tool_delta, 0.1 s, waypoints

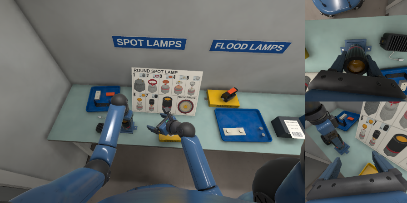R 19 738 377, -55 64 53, 69 0 72, 94. L -160 813 410, -1 100 1, -96 -1 29, 57. Base. Camera 887, 0 82 57, 100 0 0

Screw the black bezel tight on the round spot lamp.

R500500500 L501500499501500595490 B500500500
